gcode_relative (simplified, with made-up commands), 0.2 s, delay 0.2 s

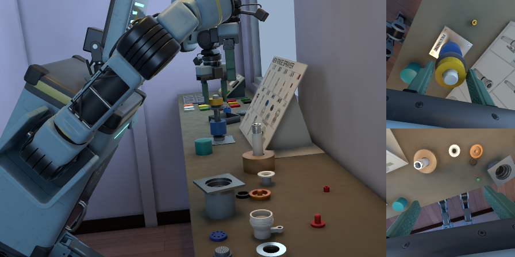R 495 -60 284, 0 0 -100, 0 -100 0, 110. L 430 364 150, 0 1 -100, 89 46 0, 57. Base. Camera 506 -1189 412, -10 97 -22, 99 8 -10

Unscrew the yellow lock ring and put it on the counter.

T2 G91 G1 X-0.8 Y-0.4 Z1.0 A-0.2 B0.5 C-9.9 S61.6
